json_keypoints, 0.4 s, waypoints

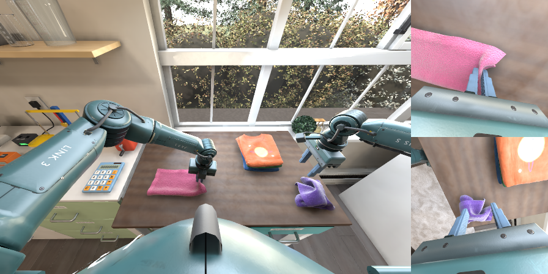R 413 -384 945, 0 1 -100, 100 0 0, 50. L 441 27 805, 0 15 -99, -3 -99 -15, 9. Base. Head 0 43. Camera 112 0 1380, 73 0 -68, 0 -100 0
{"right": {"points": [412.1, -385.4, 1064.5, 377.4, -383.7, 944.4, 447.8, -384.0, 944.7]}, "left": {"points": [441.5, 9.3, 923.5, 440.7, 13.1, 802.7, 441.6, 41.5, 807.0]}, "base": [0.0, 0.0, 0.000], "head": [0.001, 0.753]}

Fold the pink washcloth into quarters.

{"right": {"points": [412.0, -385.2, 1064.8, 377.3, -383.5, 944.6, 447.8, -383.8, 945.0]}, "left": {"points": [441.6, 31.2, 964.8, 440.6, 27.4, 844.0, 441.4, 55.2, 846.4]}, "base": [-0.1, -0.1, 0.000]}
